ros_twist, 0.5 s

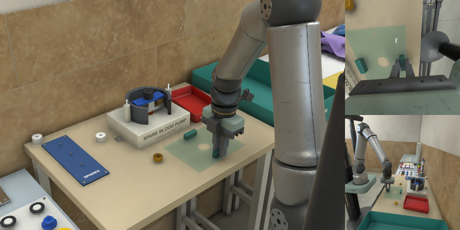R 387 -156 23, 0 2 -100, -100 -1 0, 14. Camera -239 576 710, 64 -57 -52, -66 -75 1

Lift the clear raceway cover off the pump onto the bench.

twist: {linear: {x: 0.001, y: -0.001, z: 0.002}, angular: {x: 0.03, y: 0.00, z: 0.00}}
gripper: {position: 0.000}
